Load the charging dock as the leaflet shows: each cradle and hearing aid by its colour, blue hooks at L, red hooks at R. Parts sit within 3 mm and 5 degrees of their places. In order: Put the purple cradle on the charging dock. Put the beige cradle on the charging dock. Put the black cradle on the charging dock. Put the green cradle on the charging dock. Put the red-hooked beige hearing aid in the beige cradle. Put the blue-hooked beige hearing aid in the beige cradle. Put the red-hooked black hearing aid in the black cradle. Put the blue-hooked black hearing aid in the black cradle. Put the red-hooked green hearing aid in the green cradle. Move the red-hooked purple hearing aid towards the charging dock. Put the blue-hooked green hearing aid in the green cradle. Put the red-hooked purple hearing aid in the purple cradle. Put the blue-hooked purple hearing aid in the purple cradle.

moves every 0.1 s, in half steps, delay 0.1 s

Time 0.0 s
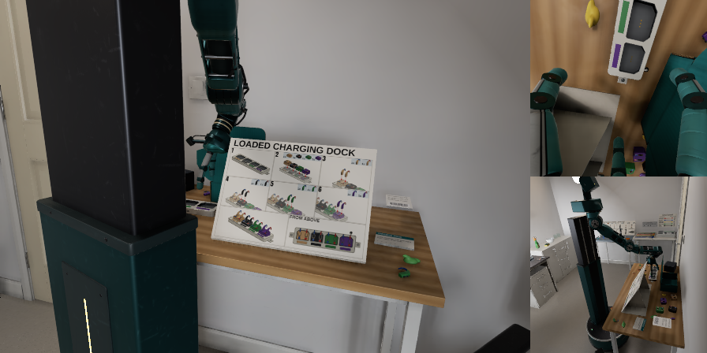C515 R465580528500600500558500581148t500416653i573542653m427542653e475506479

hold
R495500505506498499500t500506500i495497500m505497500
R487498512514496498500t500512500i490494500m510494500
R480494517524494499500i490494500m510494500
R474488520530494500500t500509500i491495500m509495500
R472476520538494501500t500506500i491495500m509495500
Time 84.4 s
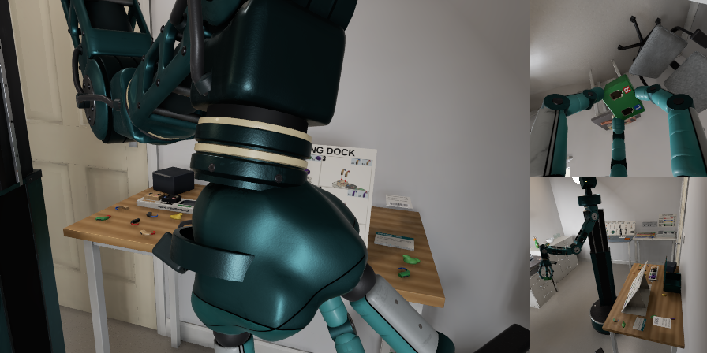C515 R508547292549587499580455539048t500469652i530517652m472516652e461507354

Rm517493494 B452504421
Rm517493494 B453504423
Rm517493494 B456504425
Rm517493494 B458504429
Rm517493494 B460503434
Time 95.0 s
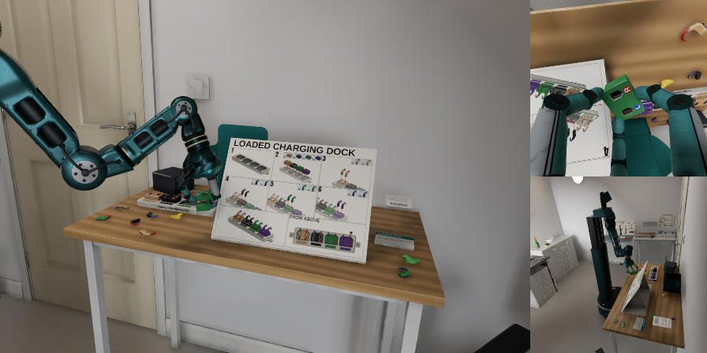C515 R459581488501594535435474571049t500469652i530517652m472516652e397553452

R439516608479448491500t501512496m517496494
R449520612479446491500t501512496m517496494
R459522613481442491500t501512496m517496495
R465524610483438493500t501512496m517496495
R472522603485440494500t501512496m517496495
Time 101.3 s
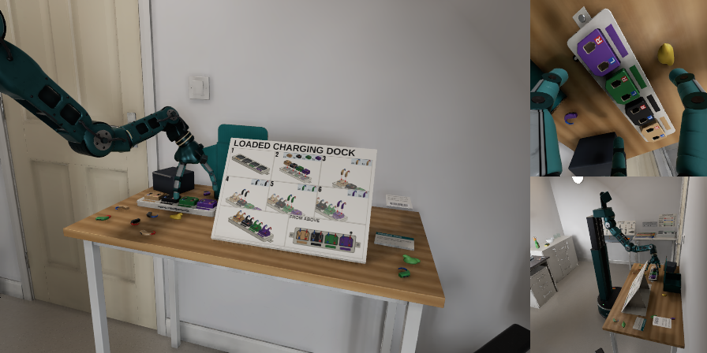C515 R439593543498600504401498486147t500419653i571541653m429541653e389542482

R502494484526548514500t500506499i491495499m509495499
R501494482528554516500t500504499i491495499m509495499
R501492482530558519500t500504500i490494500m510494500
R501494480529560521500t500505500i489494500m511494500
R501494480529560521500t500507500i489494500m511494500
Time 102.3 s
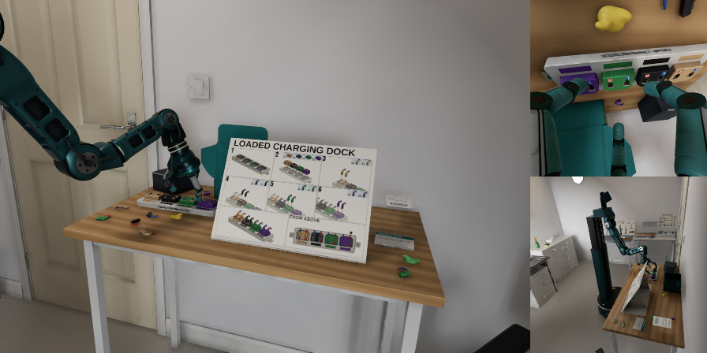C515 R439589535502582557438456565082t500443653i540523652m460523652e386553466

R497496479525562522500t500510499i490494488m510494488
R495498479523562522500t500512493i490494492m509495492
R495498477523562522500t500512489i491495496m509495496
R493498477523562522500t500511486
R494498475523564522500t500512490
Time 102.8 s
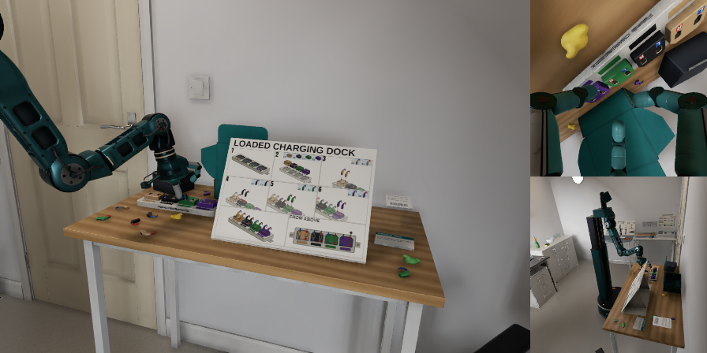C515 R438588530524570567491433573047t500461647i524514637m475514637e381558458

R492498474521564523500t500510495
R492498474521562523500t500508498
R492500474521562523500t500505499
R490502472519564523500t500494502i497498499m503498499
R488502472518564525500t500502500i499500500m501500500
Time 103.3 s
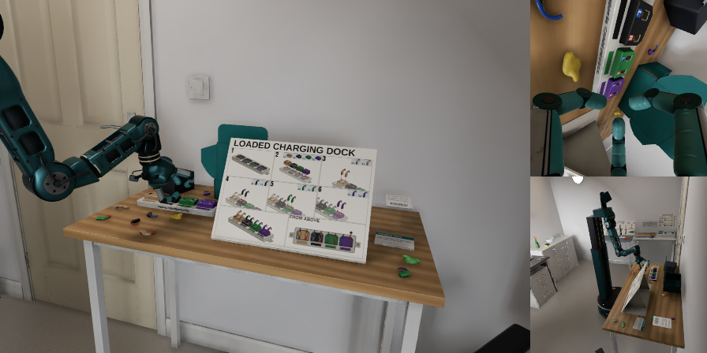C515 R437587523548564559543424548032t500475637i521512637m479512636e376561451

R488504472518562525500
R488506470518562525500
R487508468516564525500
R487508468516564525500
R486508470516564527500
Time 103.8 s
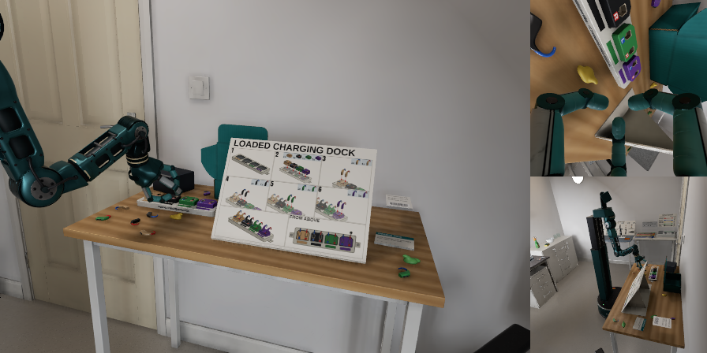C515 R433589514562569537574433500030t500477637i520511636m480511636e371563447

R487510468516564527500
R487512468516564527500
R485514467516564527500
R485514467516562529500
R485514467516562529500
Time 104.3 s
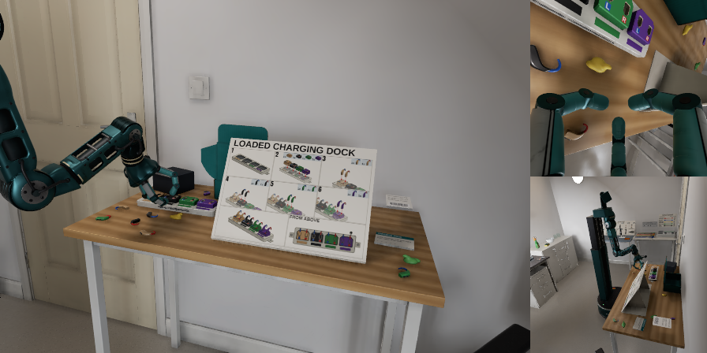C515 R430591506560579515574453451030t500477637i520511636m480511636e368564443

R485514467514564526500
R485516467514564526500
R484516469514564526500
R484518469514562528500
R484518469514562526500
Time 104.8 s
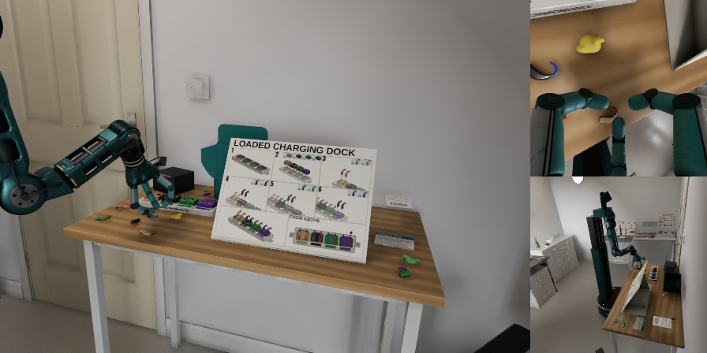C515 R425596496539592496536480409030t500477637i520511636m480511636e366564439

R487518468514564526500
R486518470515560524500
R486516474515556522500
R487514478511548520500
R491512482509542518500
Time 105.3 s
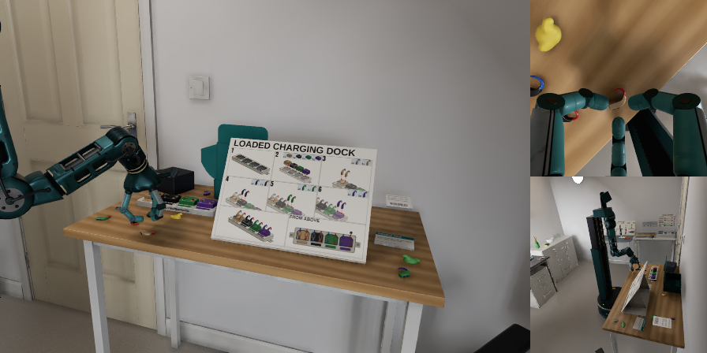C515 R420601488512599495484497401030t500477637i520511636m480511636e362565435

R492510485508534513500
R494508489506526511500
R497504493503514507500
hold
hold
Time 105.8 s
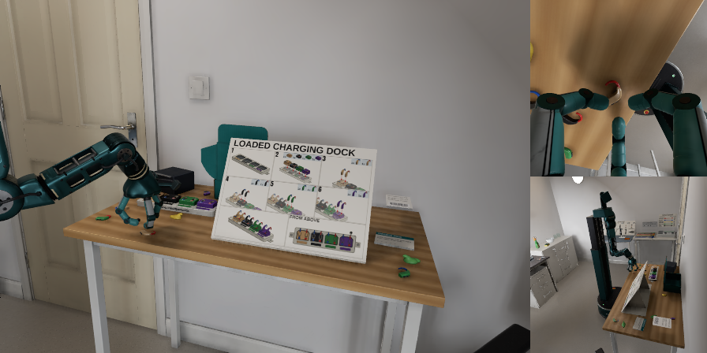C515 R418603485499600500458500409030t500477637i520511636m480511636e359565433

hold
R497520504500492498500
R497536506500486498500
R497538504500490500500
R500530500500496500500
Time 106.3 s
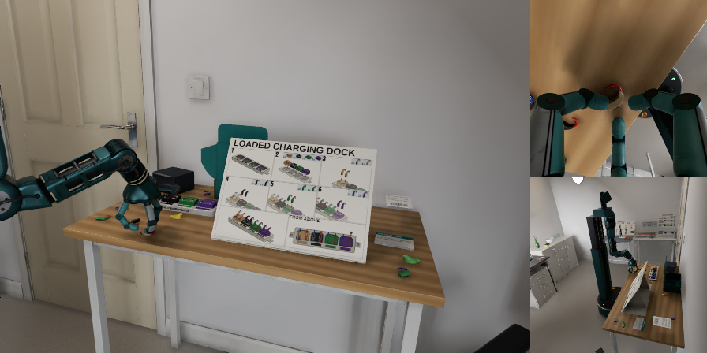C515 R417608486500600500463500407030t500477637i520511636m480511636e358565432

R500518498
hold
R500500500
hold
Rt500502500i498499500m502499500
Rt500504500i496498500m504498500
Rt500504500
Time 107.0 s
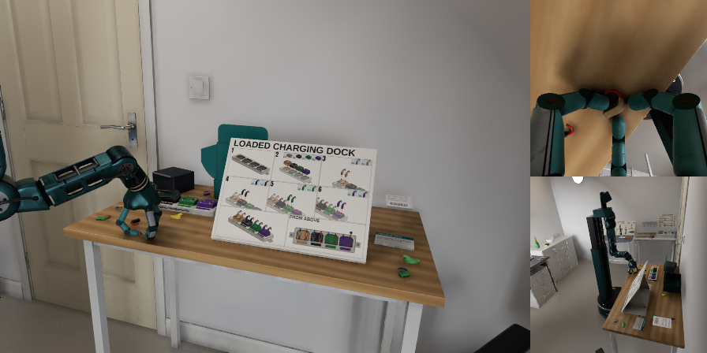C515 R417611486500600500464500407029t500477637i520511636m480511636e358565432

Rt500504500i496497500m504498500
Rt500504500i496497500m504498500
Rt500504500i496498500m504498500
Rt500504500i496497500m504498500
Rt500500499i499499499m501499499
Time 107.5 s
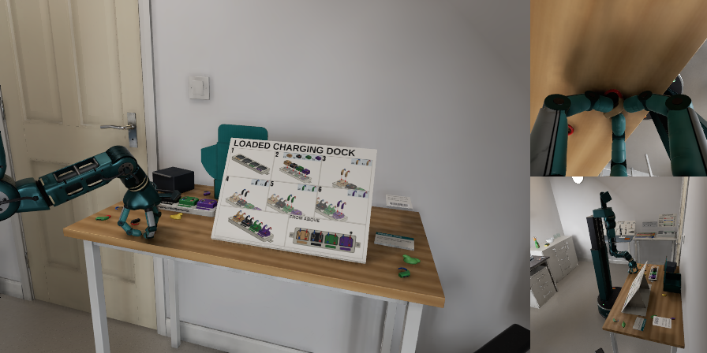C515 R417611486500600500464500407016t500483637i514508637m486508637e358565432

Rt500501498i497498497m503498497
Rt500502497i496498496m504498496
Rt500504498i496498497m505497497
R500492502m504498498
R500484502i497498499m503498499
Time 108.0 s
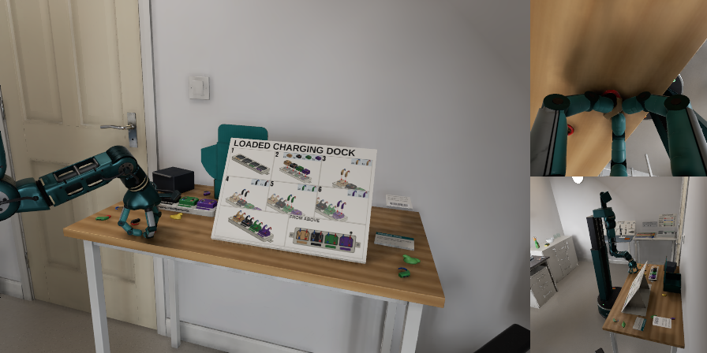C515 R417611486500600500464500407014t500483636i512507635m487507635e358565432

R500470500
R498464500498496500500
R495472503493480493500
R491486505488464484500
R487492508483452477500
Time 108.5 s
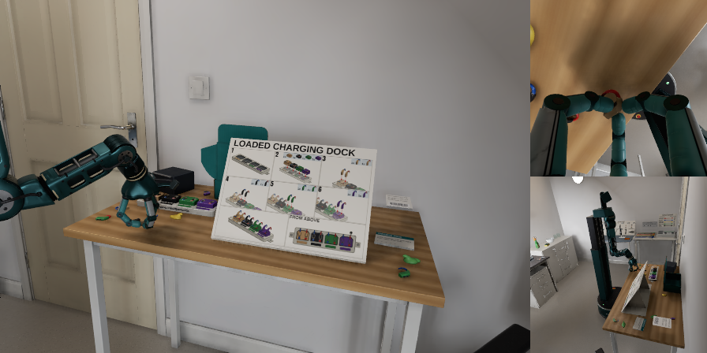C515 R417604486504600497473498404014t500483636i512507636m487507636e359565433

R485494508480444475500
R482494509478438474500
R482492509478434472500
R482492509480434473500
R483494507480434475500
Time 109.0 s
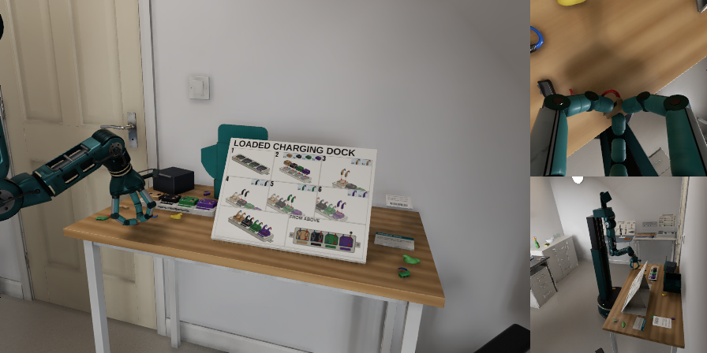C515 R413602488533594488525479405014t500483636i512507636m487507636e358565432

R483494507480434475500
R483494507479434477500
R483494507479434477500i498498498m503497498
R482494509479434477500i498498498m502497498
R481494507477434476500i498498498m502497498
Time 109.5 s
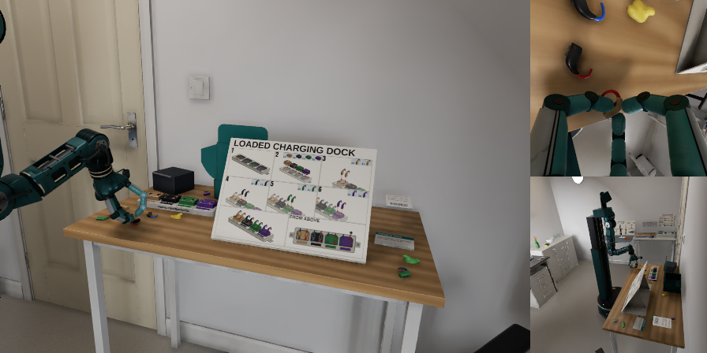C515 R409600491558582499566453441014t500483636i512507636m487507636e355565428

R483494507477434476500i498498498m502497498
R481496507477432476500i498498498m502497498
R481496507477432476500i498498498m502497498
R481496507477434478500i498498498m502497498
R479498505475434480500i498498498m502497498
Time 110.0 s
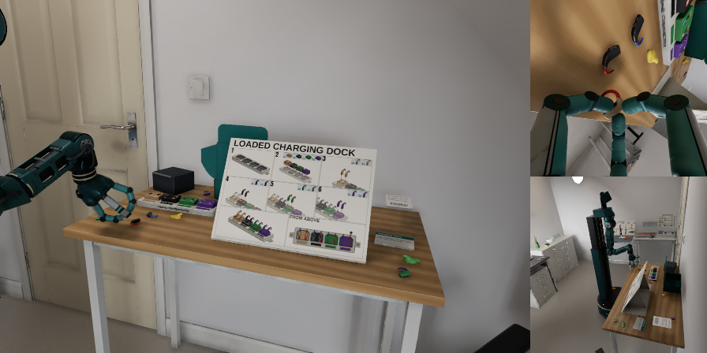C515 R405599493568570523572431498014t500483636i512507636m487507636e354564422

R479498505475432480500i498498499m502497499
R477498505475432480500i498497499m502497499
R477500505474434482500i498497499m502497499
R477502507472434482500t500504497i498497498m502497498
R475504504472432484500i499497498m502497498
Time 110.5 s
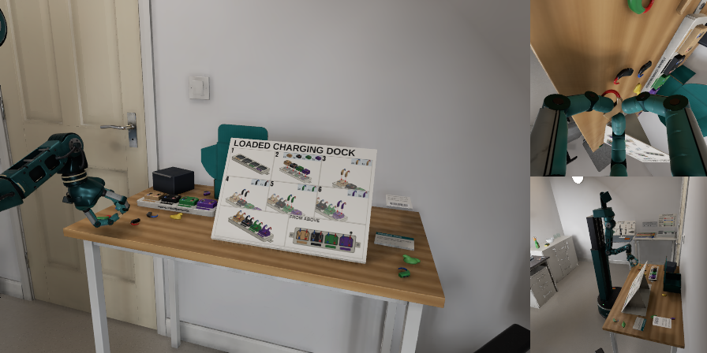C515 R399598495558567546543427553014t500483637i512507636m487507636e353564418

R473506502472432486500i499497498m502497498
R471506502472432486500i499498498m502497498
R471506502472434486500i499497498m502497498
R472508500472434486500i499497499m502497499
R470508499470432485500i499497499m502497499
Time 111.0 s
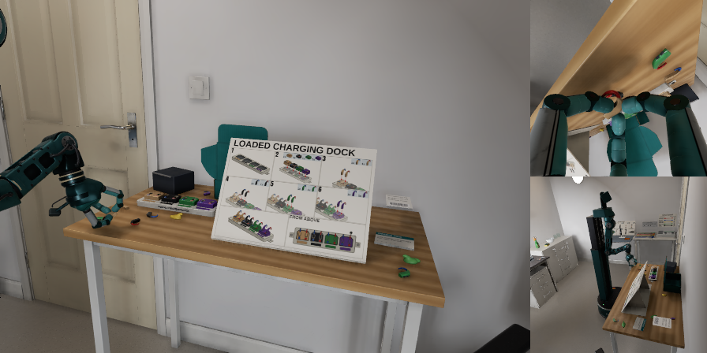C515 R391600496534575557491443581013t500484636i512507636m487507636e354564416

R470508497470432487500i499497499m502496499
R470506496470432487500t500503498i499497498m502496498
R468506495470432487500i499497498m502496498
R468508495471432490500i499497499m502496498
R468508495471434490500i499497499m502496498
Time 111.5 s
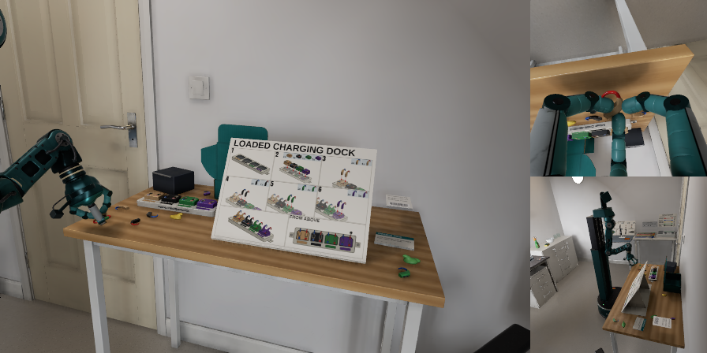C515 R382602495510587548436469570013t500484636i512507636m488507636e356564417

R469506493469434489500i499497499m502496498
R468506495470432487500i499497498m502496498
R471506494470432487500i499497498m502496498
R471504494471436490500i499497498m502496498
R473504494473440490500i499497499m502496498
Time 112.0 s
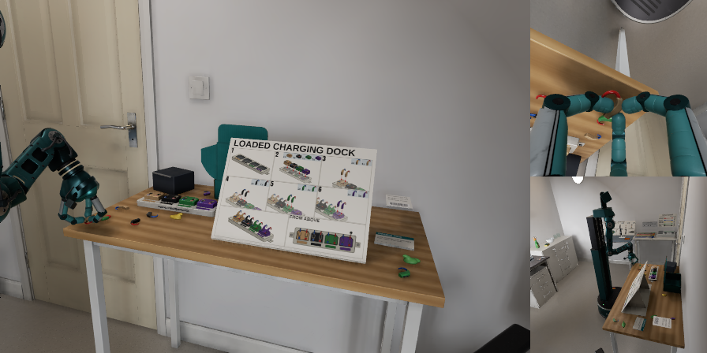C515 R373604493497597522403491524013t500484636i512507636m488507636e358564420

R477504494477446490500i499497499m502497498
R481504495479454491500i499497499m502497498
R486502496483464493500i499497499m502497498
R490500499489472494500i499497499m502497498
R494500499494484497500i499497499m502497498
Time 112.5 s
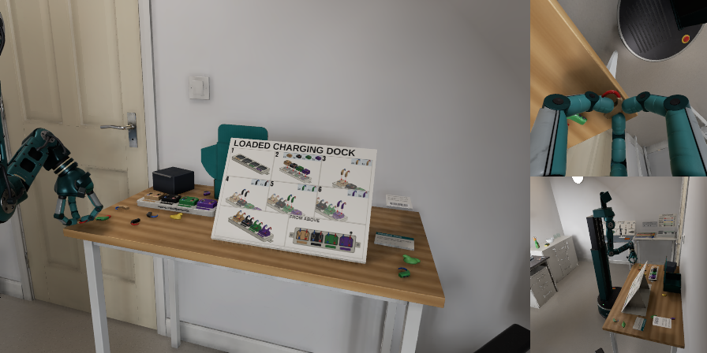C515 R368605491499600502402499483013t500484636i512507636m488507636e359565424

Ri499497499m502497498
Ri499497499m502497498
Ri499497498m502497498
R500502498i499497498m502497498
R499514496500504500500i499497499m502497498
R499526494500506500500i499497499m502497498
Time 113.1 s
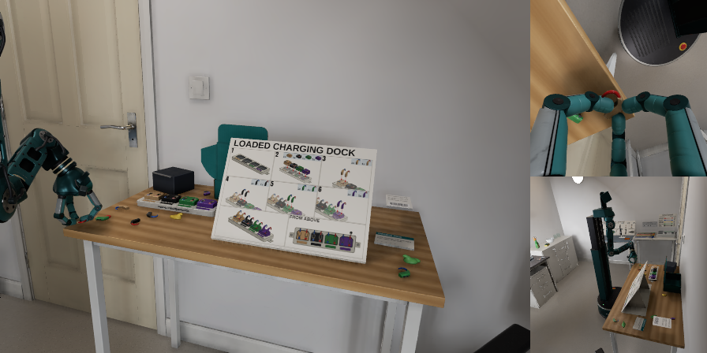C515 R368605491500600500402500478013t500484636i512507636m488507636e359565424

R499528496i499497499m502497498
R498524498500502500500i499497499m502497498
Ri499497499m502497498
R500504500i499497499m502497498
Ri499497498m502496498
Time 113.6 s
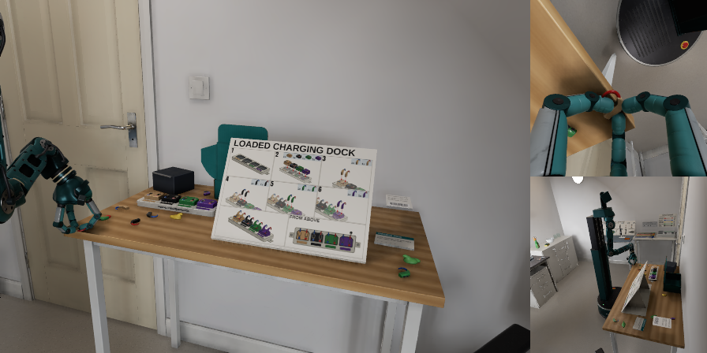C515 R367611490500600500402500481013t500484636i512507636m488507636e359565423

Ri499497498m502496498
Rt500502499i499498499m501497499
Rt500501500i500499500m501499500
Rt500499500i501500500m499500500
Rt500498500i501501500m499501500
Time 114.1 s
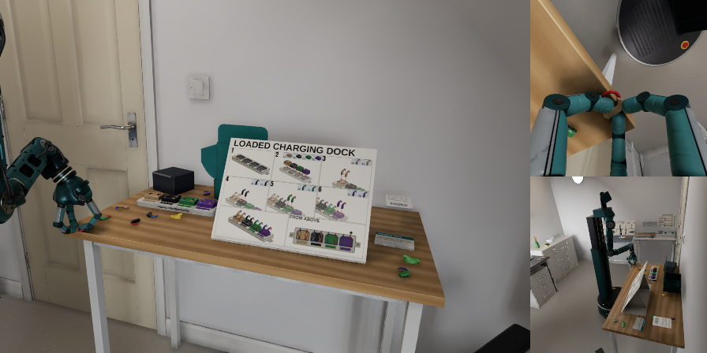C515 R367611490500600500402500481013t500484636i512507636m488507636e359565423

Ri502501500m498501500
Rt500497500i503502500m497502500
Rt500495500i506504500m495503500
Rt500496500m495503500
Rt500498500
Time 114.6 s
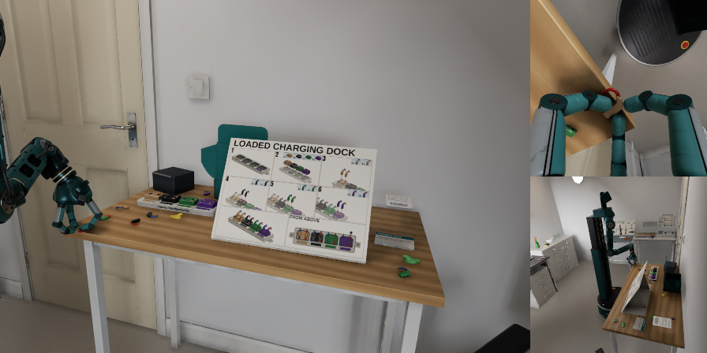C515 R367611490500600500402500481021t500480636i515509636m484509636e359565423

hold
R500498500
R500486500
R498474498503500496500
R495476495512500486500
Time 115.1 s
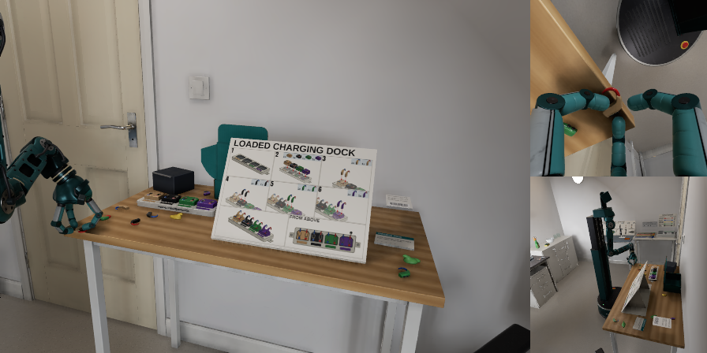C515 R367611490500600500402500481028t500478636i519511636m481511637e359565423

R492488489522498475500
R490494484535494469500
R491494482545488470500
R496496487552486478500
R501500494555486486500
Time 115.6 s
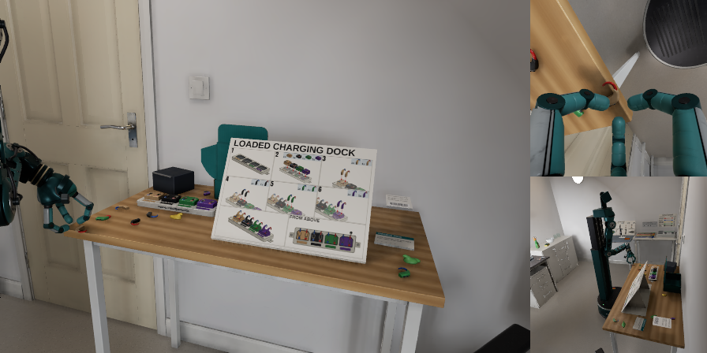C515 R366606488521595525406526480028t500478636i519511636m481511637e368562413

R504502499551486498500
R508502501543488509500
R508504499535490511500
R509506497527492510500
R504504499515494506500
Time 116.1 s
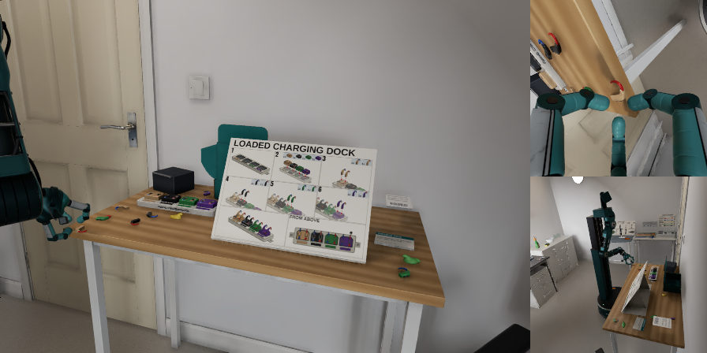C515 R367606488519575564408537484028t500478636i519511636m481511637e387555405

hold
R500500500
hold
Rt500502500i498499500m502499500
R502506502500496500500t500503499i497498498m503498498
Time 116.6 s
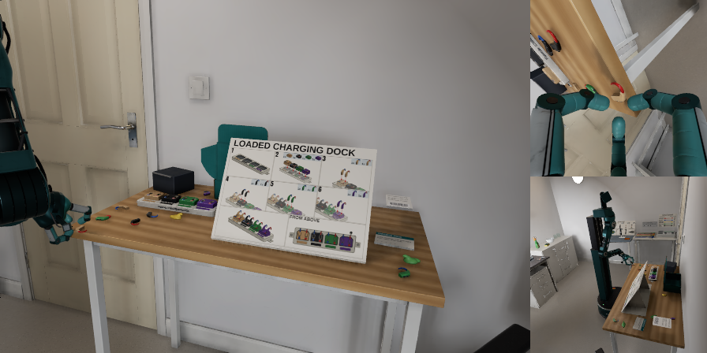C515 R368606488515571569408535484028t500478636i519511636m481511637e390554403

R503512505500490500500t500502500i499499500m501499500
R505516507500488500500t500501499i498499499m502499499
R505516507500490500500t500500501i501500501m500500501
R503516509
R501514508
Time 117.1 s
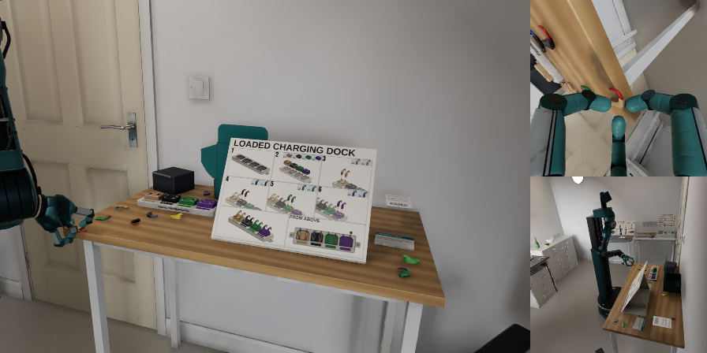C515 R368609490510571570409535477023t500480636i517510636m483510636e387553398

hold
R500502502
hold
hold
Rt500505500i496498500m504497500
hold
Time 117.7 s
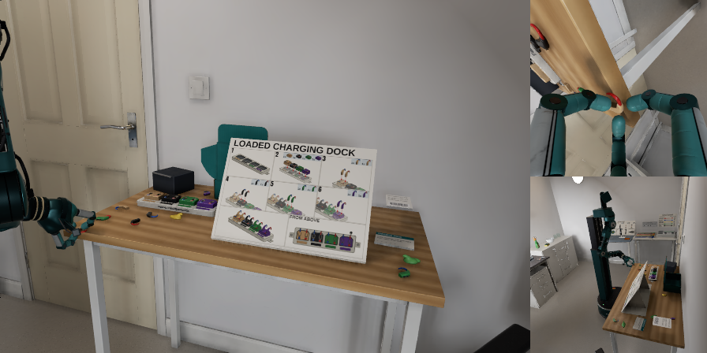C515 R368611491510571570409535477024t500480637i518510636m483510637e385553397

Rt500505500i496498500m504497500
Rt500504500i496498500m505497500
Rt500499500i496498500m501500500
Ri496497500
Rt500502498i498499498m504498497
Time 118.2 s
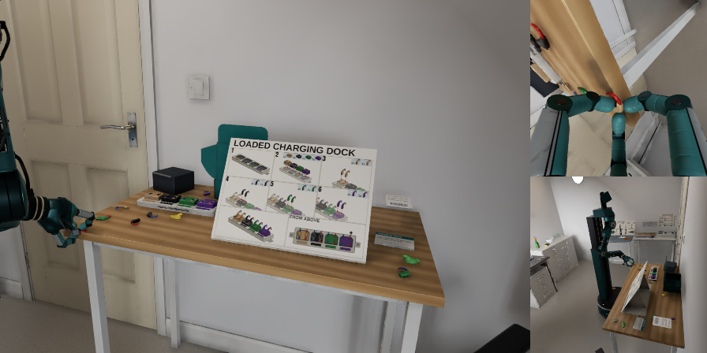C515 R368611491510571570409535477015t500485637i513508637m486508638e385553398

Rt500505497i497498497m506497496
R500498500t500503498i500500498m503498498
R500494500t500503499
R500492500i499499499m502499499
R500490500i497498499m502499499
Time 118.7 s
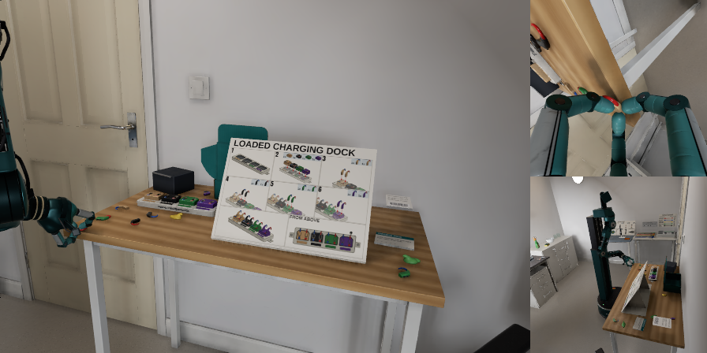C515 R368610491510571570409535477011t500485636i511507636m489506636e385553397

R497488506t500501499i498499499m501500500
R490482515
R480474527t500502499m501500500
R472466540i498498498m502500499
R475464545505514507500
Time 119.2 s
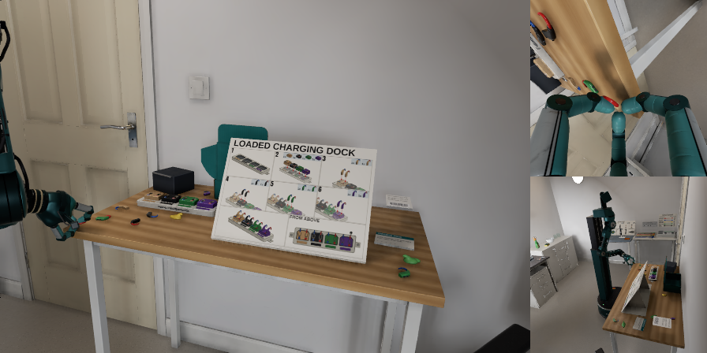C515 R366606494510571570409535477010t500486636i511507636m490506635e383554399

R492470541513534518500t500503498m502499499
R505476537520548529500i497498499m502500499
R511478534525552534500
R513480532527552536500t500503498m502500499
R515482533529552539500t500504498i496497498m503500499
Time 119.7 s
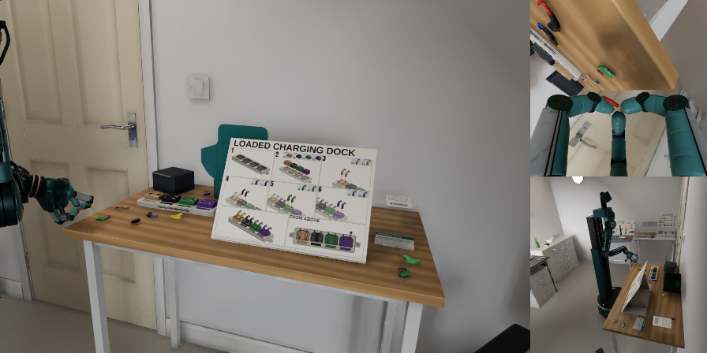C515 R365598504519564575402518510009t500486636i511506636m490506635e374560409

R517486533531550539500i496497497m503499498
R520488531532550539500i496497497m503499498
R522488530534548540500t500504497i496497497m503500498
R522488530537548538500m503500499
R522490530537548536500m503500499
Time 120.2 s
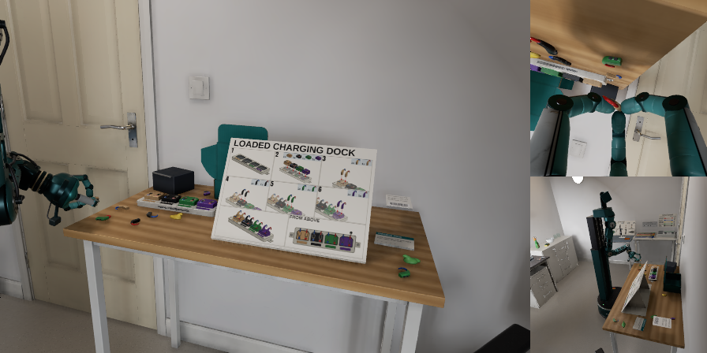C515 R370594513535550579418475552008t500487636i511506636m491505635e365564417

R522492530537548536500i496497497m503500499
R524492532537548536500i496497497m503500499
R525492532539548534500i496497497m502500499
R526494530540550532500i496497497m502500499
R526496530540550530500i496497497m502500499
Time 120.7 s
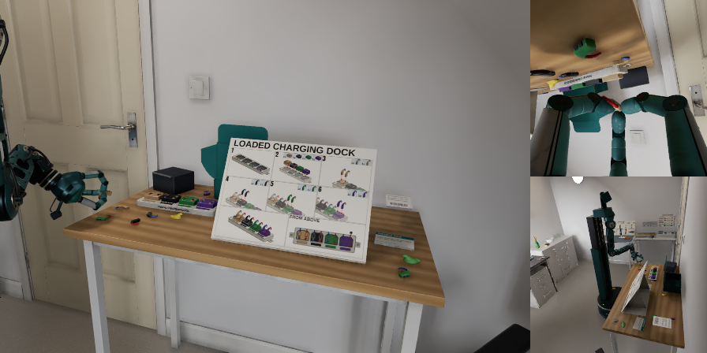C515 R377591521556536575460433563008t500487636i511506635m491505635e360565427

R526494530540550530500i496497497m502501499
R526496530540550528500i496497497m502501499
R526496530540550528500i496497497m502501499
R526496530541552526500i496497497m502501500
R528496529541552526500i496497497m502501500
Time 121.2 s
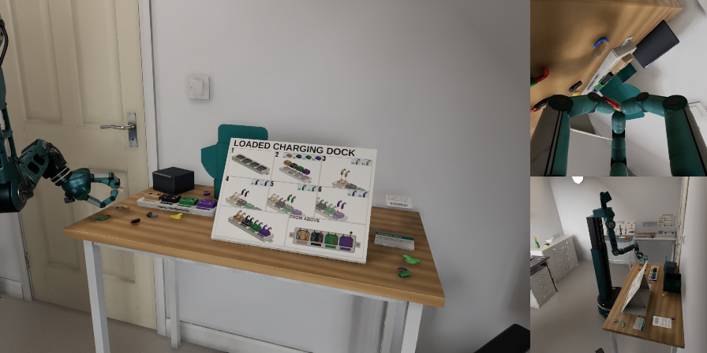C515 R385590528578529555506409540008t500487636i511506635m491505635e356565440

R526498528541552526500i496496497m502501500
R526498528541552526500i496496497m502501499
R526496528539554526500i496496497m502501499
R526496528539554524500i496496497m502501499
R526496528539554524500i497497498m502501500
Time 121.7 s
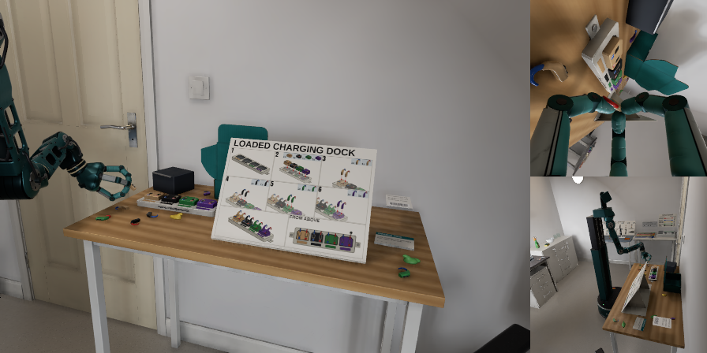C515 R393589535591534524536407493008t500487636i511506635m491505635e355562455

R526498526539554524500i497497498m502501500
R528496527537554526500i496496498m503501500
R526498526537554526500i496496497m503501499
R526498526537556524500i496496497m503501499
R528498527535558523500i497496497m502502499
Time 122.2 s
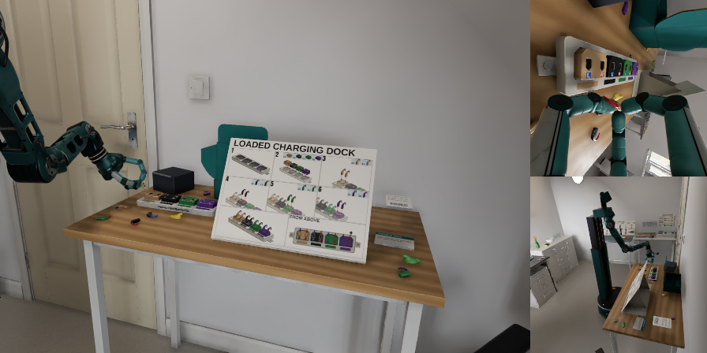C515 R400589541586550493538427443008t500487636i511506636m491505636e358556470

R528498527535556523500i497496497m502502499
R526498526533556523500i497496497m502502499
R525500524531552523500i497496497m503502499
R523498522529548521500i497496498m503502499
R520500517524542516500i497496498m503502499
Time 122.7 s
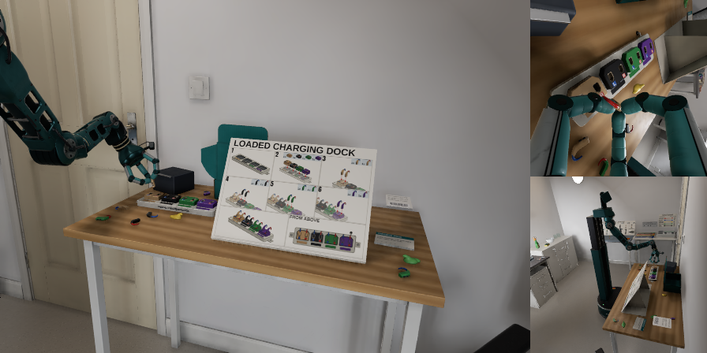C515 R407590548563572472511456411008t500487636i511506635m491505635e364548483

R514504514518532513500i498497498m502502499
R511512510513520508500t500503498i498497498m501502500
R505514505507512505500i498497498m501502500
Ri498497498m501502500
Ri498497498m501502500
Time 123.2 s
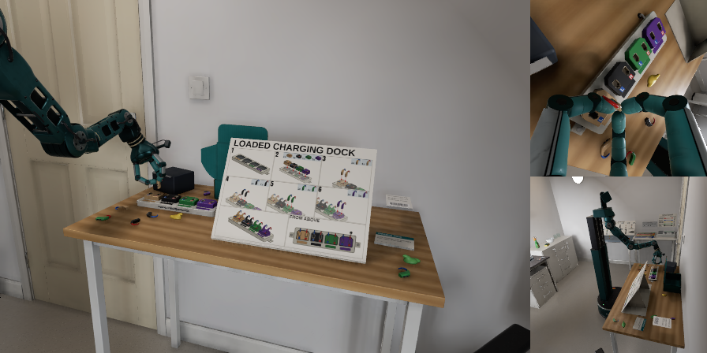C515 R410592551547582469490470405008t500487636i511506636m491505635e369544487

R500500500i498497498m501502500
Rt500502499i498497499m501502501
R500506500500500502500i499498499m500502501
R500518500499504504500i499498499m500502501
R500524500501504506500m501499499
